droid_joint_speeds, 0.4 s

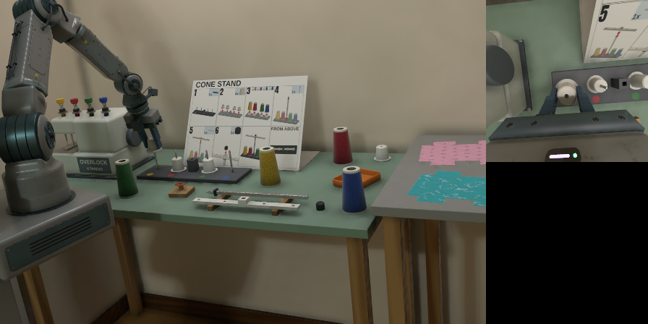R joints -43 39 -30 108 39 25 -26, 580 182 105, 27 6 -96, 23 -97 1, 36. Torso joints 484. Base. Camera -608 -1277 595, 71 64 -30, 63 -76 -13

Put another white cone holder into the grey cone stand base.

[0.08, 0.11, 0.11, 0.01, 0.13, -0.13, -0.12, 0.77, -0.001, 0.000, 0.000, 0.000]
